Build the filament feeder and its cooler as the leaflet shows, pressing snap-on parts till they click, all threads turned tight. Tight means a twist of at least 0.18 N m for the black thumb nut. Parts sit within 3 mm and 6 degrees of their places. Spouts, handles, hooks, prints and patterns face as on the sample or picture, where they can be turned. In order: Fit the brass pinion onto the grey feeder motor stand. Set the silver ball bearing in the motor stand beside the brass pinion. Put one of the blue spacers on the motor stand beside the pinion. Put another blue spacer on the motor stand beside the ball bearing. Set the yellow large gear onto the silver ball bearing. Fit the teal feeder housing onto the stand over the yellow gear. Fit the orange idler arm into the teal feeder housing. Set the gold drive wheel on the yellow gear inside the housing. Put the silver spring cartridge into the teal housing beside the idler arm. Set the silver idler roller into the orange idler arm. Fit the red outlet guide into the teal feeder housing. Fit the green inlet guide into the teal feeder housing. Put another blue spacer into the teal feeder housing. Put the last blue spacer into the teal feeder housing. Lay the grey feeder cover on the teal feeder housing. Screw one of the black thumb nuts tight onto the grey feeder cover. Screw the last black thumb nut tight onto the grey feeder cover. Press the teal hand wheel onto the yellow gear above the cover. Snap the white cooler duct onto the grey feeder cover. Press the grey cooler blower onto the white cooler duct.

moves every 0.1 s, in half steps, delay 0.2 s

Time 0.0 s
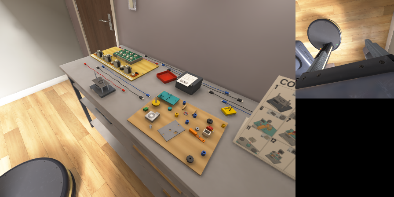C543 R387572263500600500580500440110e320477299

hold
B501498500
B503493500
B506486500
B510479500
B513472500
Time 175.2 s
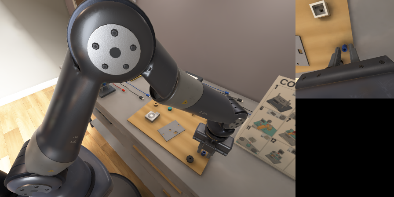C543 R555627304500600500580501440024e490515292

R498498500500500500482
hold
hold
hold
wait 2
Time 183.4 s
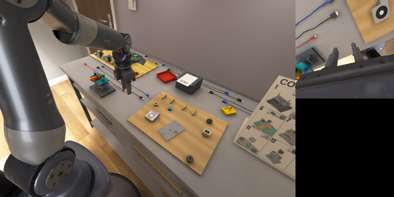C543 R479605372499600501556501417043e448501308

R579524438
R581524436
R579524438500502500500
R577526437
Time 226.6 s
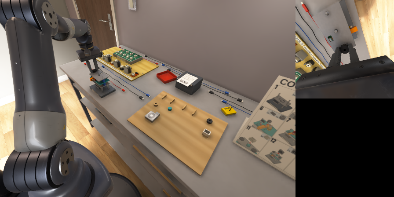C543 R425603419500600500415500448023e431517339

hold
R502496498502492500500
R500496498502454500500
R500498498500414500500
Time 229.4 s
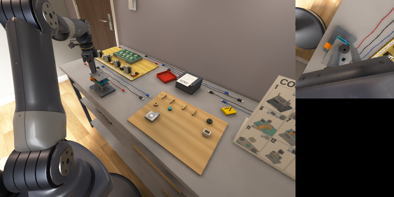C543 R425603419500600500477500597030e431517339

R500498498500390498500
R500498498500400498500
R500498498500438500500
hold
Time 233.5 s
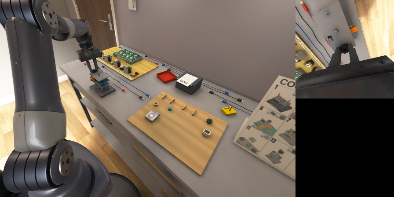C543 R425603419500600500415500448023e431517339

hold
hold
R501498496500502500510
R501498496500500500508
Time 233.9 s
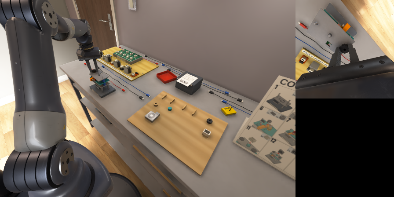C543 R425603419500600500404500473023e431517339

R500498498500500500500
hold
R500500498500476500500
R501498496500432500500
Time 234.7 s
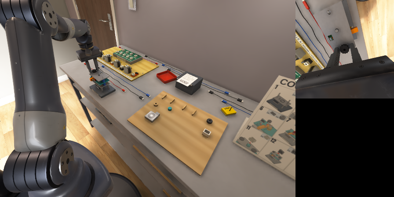C543 R425603419500600500431500428031e431517339

R500498498502392500500
R500498498500392500500
R500500498500392500500
R500500498500392500500
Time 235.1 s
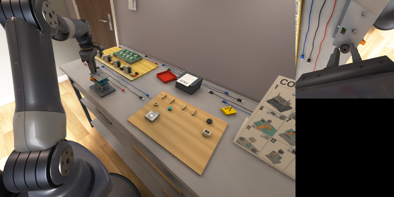C543 R425603419499600500507500400031e431517339

R500498498500392498500
R500498498500390498500
R501498496500392500500
R503498496500392500500
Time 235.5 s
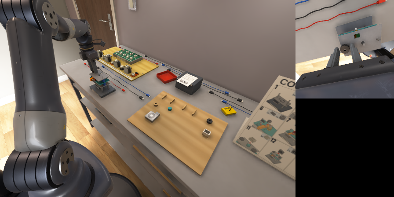C543 R425604419500600500578500438031e431517339

R502498498500392500500
R500498498500392500500
R500498498500390500500
R500498498502390500500
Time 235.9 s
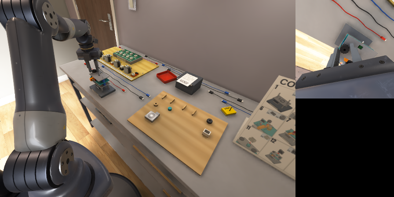C543 R425604419500600499599500515031e431517339

R500498498502392500500
R500498498500392498500
R500498498500392498500
R500498498500390500500
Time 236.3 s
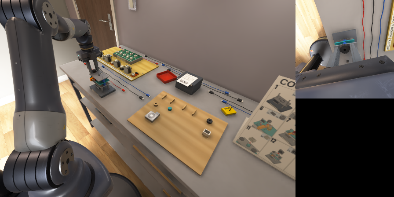C543 R425603419500600500556500583031e431517339

R500498498500392500500
R500498498500392500500
R500498498500392500500
R502498498502390500500
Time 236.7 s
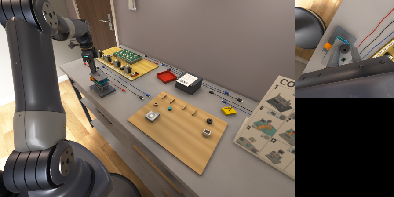C543 R425603419500600500477500597031e431517339

R500500498502390500500
R501498496500392498500
R500498498500418498500
R500498498500460500500
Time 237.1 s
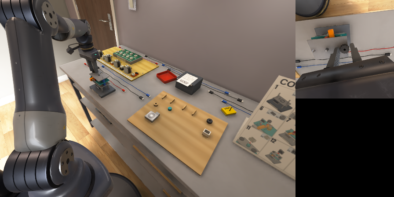C543 R425603419500600500412500548031e431517339

hold
hold
R500498498502500500469
hold
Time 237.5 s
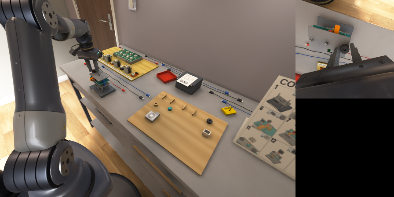C543 R425603419500600500402500522031e431517339

hold
hold
hold
hold
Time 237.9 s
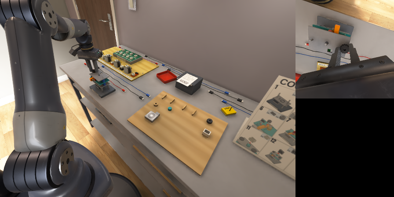C543 R425603419500600501402500522025e431517339

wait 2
R500500498500546500500
R500500498500592502500
R500500498500608502500
R500498498500604500500
R500498498500496500500
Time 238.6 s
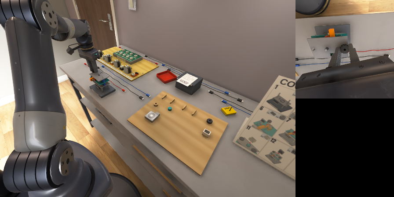C543 R425603419500600501421499562023e431517339

hold
hold
hold
hold
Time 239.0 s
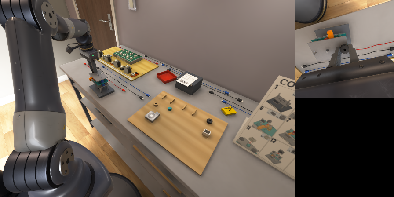C543 R425603419500600500427500569023e431517339

R502500498500510500500
R502502498500522500500
R500502498500528500500
R500504498500528500500
R500504498500518500500
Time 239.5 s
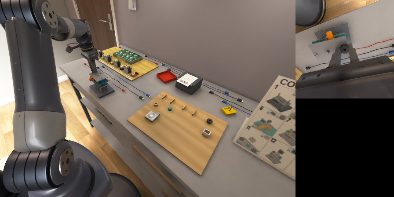C543 R425603419500600500434500575023e431517339

hold
hold
R500502498
R500498498500502500510
R500498498500502500508
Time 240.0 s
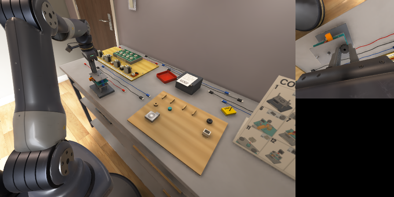C543 R425603419500600500442500581023e431517339

hold
hold
hold
hold
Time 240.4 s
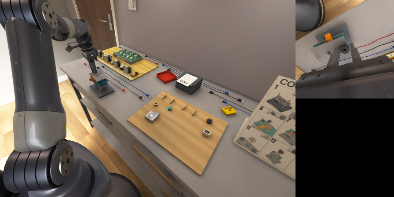C543 R425603419500600500442500582031e430517339

R501486496
R503472496502502500500
R514456492502506500500
R527448485500512502500
R550464473500522502500
R572490463500532500500
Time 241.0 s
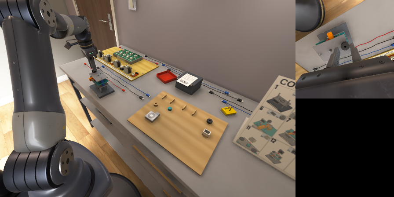C543 R426598419500600501444499583031e431515337

R581504458500536500500
R581508458500536500500
R581510458500536500500
R582510456498536500500
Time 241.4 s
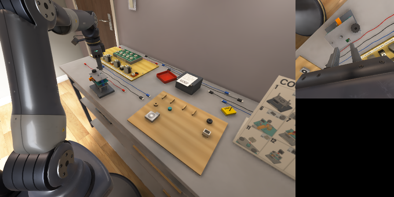C543 R440594412500600501463499593031e437510330

R582510456498538500500
R583512459500538498505
R581512458500536498500
R581514458500536500500
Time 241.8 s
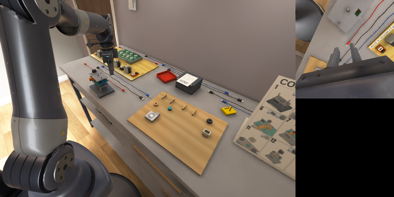C543 R458597403499600500491500600031e443507325

R581514458500536500500
R581514458500536500500
R581512458500536500500
R581514458498536500500
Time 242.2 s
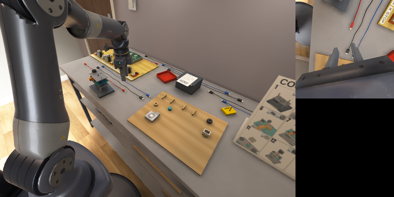C543 R475600394500600501519500598036e449506321

R581514458498536498500
R581514458500536498500
R579514458500536500500
R579516458500536500500
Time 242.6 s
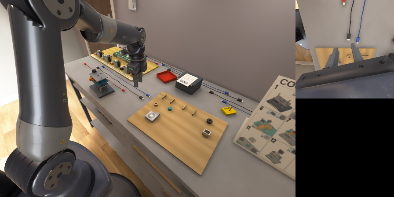C543 R493603385500600500545500589036e456506318

R581516460500538500500
R579514460500536500500
R579516458500536498500
R581516458500536498500
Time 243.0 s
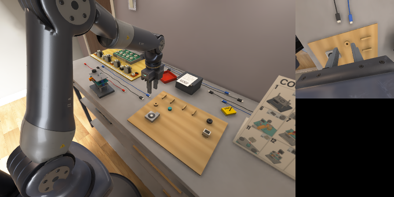C543 R511607376500600500568500573036e464508317

R579516458500536500500
R581516458500536500500
R579514460500536500500
R579514460498536500500
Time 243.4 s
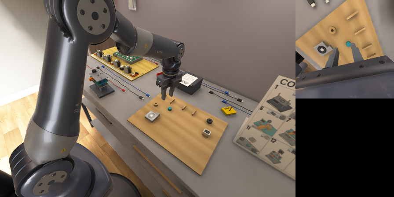C543 R529611366500600501586500551036e473512316

R579516458498536498500
R579516458500536498500
R579516460500536500500
R579516460500536500500
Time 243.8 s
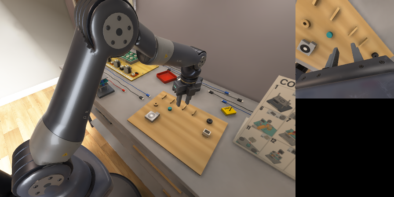C543 R546614357500600500597500526036e484517315

R572514463500534498500
R563512467500530498500
R550510473500524500500
R543508476500520500500
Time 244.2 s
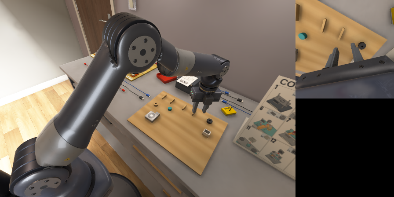C543 R564618349500600500600500498036e495525313

R536506480500516498500
R529506485500514498500
R516502491500508500500
hold
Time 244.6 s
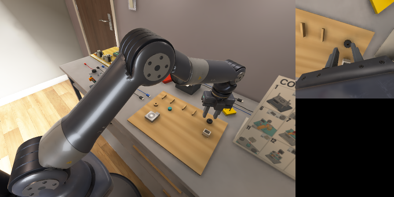C543 R574620343500600500598500482036e501531311

hold
hold
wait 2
R496500501
hold
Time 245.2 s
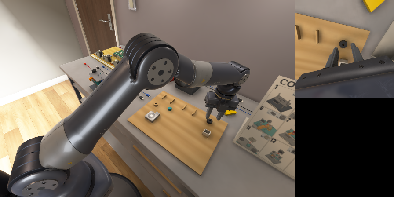C543 R576621342500600500598500479036e503533311

hold
hold
R496512499
R494528501500502500500
R496532501
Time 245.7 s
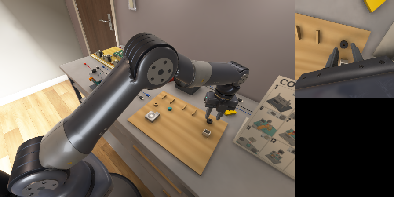C543 R576621343500600500598500479036e503533311

R498526500
R498512500
hold
hold
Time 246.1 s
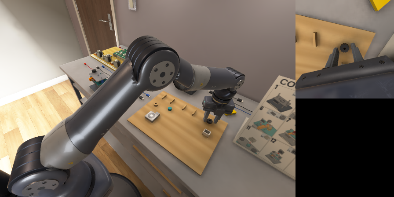C543 R575627343500600500598500478036e504535312

hold
R498498498500500500478
hold
hold
hold
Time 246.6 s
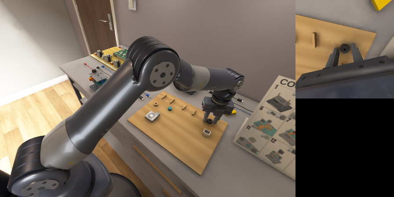C543 R575628343500600500598500478030e504535312

hold
hold
R498492500
R496482501
R478470510500498500500
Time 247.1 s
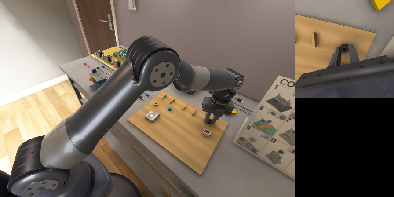C543 R575628343500600500598500478023e504535312

R449462521500492500500
R423460530500488500500
R410464534500486500500
R405468537500486500500
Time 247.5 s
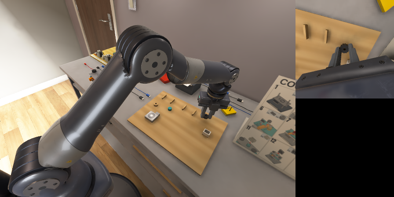C543 R568621346500600500598500482023e499530312

R403470539502486502500
R403472539502484502500
R403474539500484500500
R403476539500486500500
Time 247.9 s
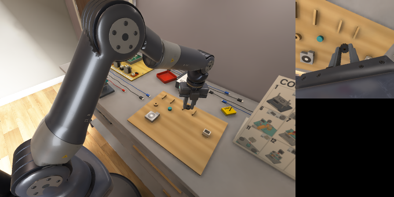C543 R547614355500600500600500493023e486518313

R403476541500486502500
R405476539500484502500
R403478539500484500500
R403478539502486500500
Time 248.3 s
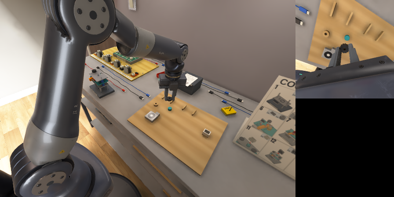C543 R526609364500600500600500504023e472510314

R403478541502486502500
R403478539500484502500
R403480539500484502500
R403480539500486500500
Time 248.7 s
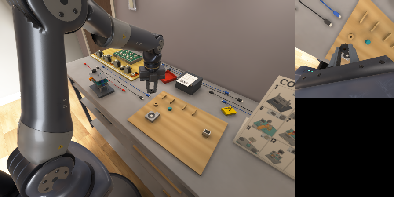C543 R505604374500600500599500516023e461506314

R403480539500486500500
R403480539500484502500
R405482541502484502500
R405482541502486500500
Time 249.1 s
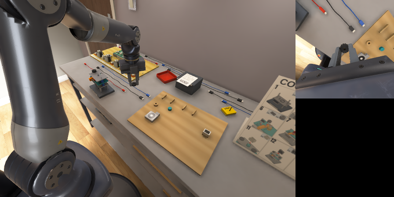C543 R483600383500600499596500527023e452504314

R403484539500484500500
R403486539500484502500
R405488539502486502500
R410492536502486502500
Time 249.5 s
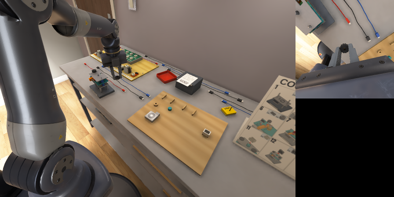C543 R462597392500600500592500539023e444503316

R414500535500486500500
R436506527500490500500
R465510514502494502500
R487508504
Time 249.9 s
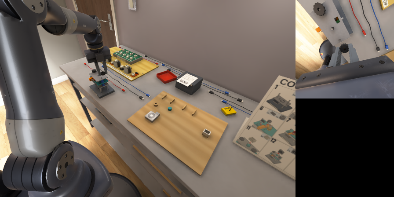C543 R442596401500600499588500548023e438505322

R496504497
R500500498500500500500
hold
hold
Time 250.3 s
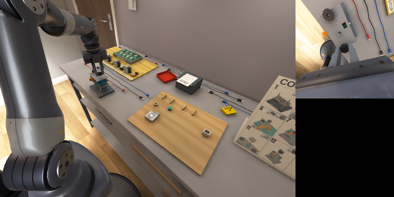C543 R439598402499600500587501549023e436506323

hold
R503498496
R505498497
R505498497
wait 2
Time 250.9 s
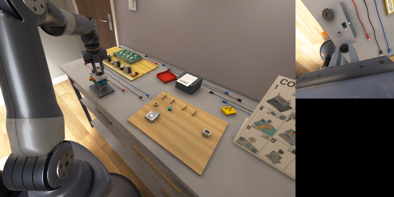C543 R439598402499600500587501549023e437506324

hold
R501508496
R501518496
R503518496
R502510498
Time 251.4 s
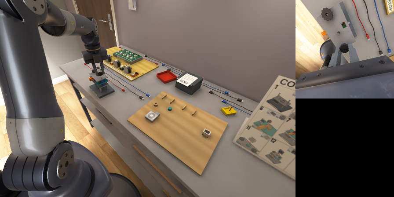C543 R439598402499600500587501549023e437506324

R500508498
R500510498
hold
hold
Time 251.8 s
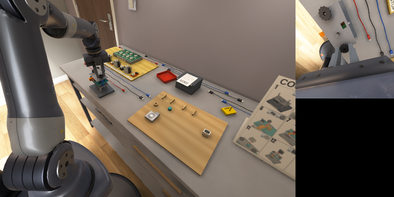C543 R440602402499600500587501549023e437507325

R500502498500544500500
R500502498500586500500
R500502498500600500500
R502502498498604500500
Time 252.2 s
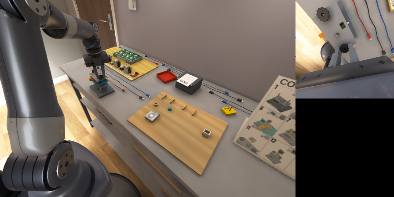C543 R439602402499600500593501538023e437507325

R502502498498604500500
R502502498500604500500
R503502496500604500500
R503502496500604500500
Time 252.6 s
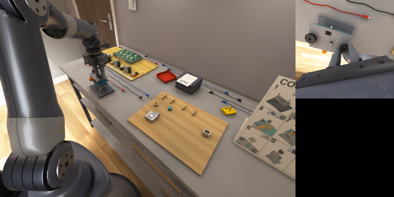C543 R439602402500600500593500463023e437507325

R505502497500604500500
R505502497500606502500
R505502497500604502500
R503502496498604500500
